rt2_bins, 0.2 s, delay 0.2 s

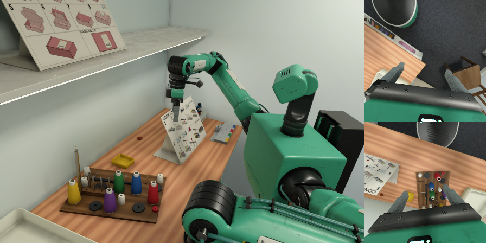R 444 -249 420, 0 0 -100, 0 100 0, 94. L 432 488 385, 0 0 -100, 0 100 0, 110. Base. Camera 516 779 881, -9 -90 -43, -99 6 8

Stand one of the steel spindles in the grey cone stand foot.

0 160 134 107 129 127 128 100 128 128 128 128 128 128 0 128 128 128
